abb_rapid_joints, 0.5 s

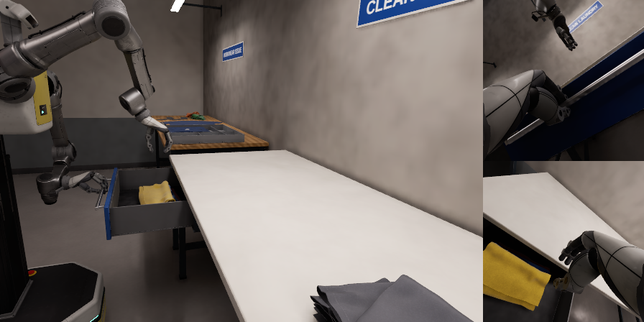R joints 116 43 -125 114 -120 46 -70, 560 -108 953, -5 0 -100, 100 0 -5, 40, tips 14 23 134, 25 79 135, 7 78 136, -12 79 131. L joints 4 23 -92 96 -83 -92 107, 317 19 740, 76 1 -64, -64 0 -76, 0, tips 17 -43 133, 24 -56 135, 7 -54 134, -12 -60 130. Torso joints 731. Base. Camera 484 -1405 1227, 33 91 -24, 94 -33 3
T_ROB_R: MoveAbsJ [116.4,42.8,-124.7,114.4,-119.6,45.5,-69.6], vmax, fine, tool0;
T_ROB_R: g_MoveTo 39.8;
T_ROB_R: Set_thumb [14.0,22.6,134.4];
T_ROB_R: Set_index [25.1,78.9,135.4];
T_ROB_R: Set_middle [6.6,78.4,135.6];
T_ROB_R: Set_ring [-11.6,79.2,131.3];
T_ROB_L: MoveAbsJ [4.0,22.9,-92.3,95.8,-83.4,-91.8,107.3], vmax, fine, tool0;
T_ROB_L: g_MoveTo 0.0;
T_ROB_L: Set_thumb [17.5,-43.3,132.8];
T_ROB_L: Set_index [23.7,-56.3,134.7];
T_ROB_L: Set_middle [6.8,-54.0,134.2];
T_ROB_L: Set_ring [-11.8,-60.5,130.1];
Set_torso [730.9];
Set_base [0.0,0.0,0.0];

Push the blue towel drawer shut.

T_ROB_R: MoveAbsJ [116.3,42.7,-124.7,114.2,-119.6,45.4,-69.6], vmax, fine, tool0;
T_ROB_R: g_MoveTo 40.1;
T_ROB_R: Set_thumb [14.1,22.5,134.4];
T_ROB_R: Set_middle [6.6,78.3,135.6];
T_ROB_R: Set_ring [-11.3,78.8,131.1];
T_ROB_L: MoveAbsJ [6.0,22.9,-91.4,96.0,-81.3,-90.9,107.2], vmax, fine, tool0;
T_ROB_L: g_MoveTo 0.5;
T_ROB_L: Set_thumb [18.0,-66.4,122.8];
T_ROB_L: Set_index [22.0,-41.9,128.4];
T_ROB_L: Set_middle [6.2,-48.7,131.4];
T_ROB_L: Set_ring [-11.7,-58.2,129.2];
Set_base [0.0,0.2,0.0];
